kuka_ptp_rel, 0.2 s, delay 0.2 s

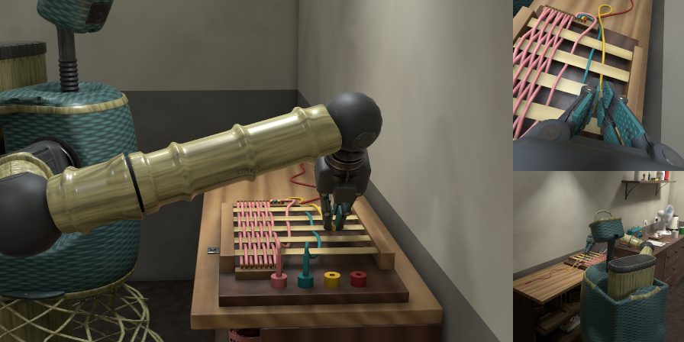R joints 106 56 89 89 -46 -92 -72, 740 -279 74, -20 56 -81, 94 34 0, 9. Torso joints 365. Base. Camera 925 -1334 432, -28 92 -26, 96 29 0

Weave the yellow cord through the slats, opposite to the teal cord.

PTP_REL {A1 0.92, A2 -0.41, A3 -0.45, A4 0.49, A5 -1.29, A6 -0.33, A7 0.85}
GRIP(18.5)
